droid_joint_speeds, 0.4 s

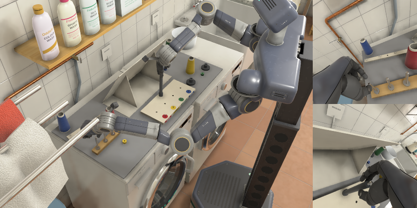R joints 1 103 -111 74 81 -98 130, 535 -52 184, 0 0 -100, 48 -88 0, 19, tips 14 29 124, 23 63 126, 6 63 126, -10 43 56, -22 42 51. L joints 42 65 -38 43 58 -65 -18, 677 405 132, 4 -21 -98, -100 4 -5, 8, tips 15 -30 124, 15 -63 126, 6 -44 74, -10 -41 66, -21 -39 60. Torso joints 634. Base. Camera 68 1162 1229, 27 -66 -70, -93 -38 0

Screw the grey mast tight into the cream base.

[0.75, 0.19, 0.06, 0.89, -0.54, 1.28, -1.51, 0.77, 0.003, -0.001, 0.000, 0.000, 0.004, 0.000, 0.000, 0.005, 0.000, 0.001, -0.005, 0.009, -0.001, -0.003, 0.008, 0.00, 0.01, 0.00, -0.02, 0.00, 0.00, -0.01, 0.92, 0.000, 0.000, 0.000, 0.000, 0.000, 0.000, 0.000, 0.000, 0.000, 0.000, 0.000, 0.000, 0.000, 0.000, 0.000, -0.001, 0.000, 0.000, 0.000]
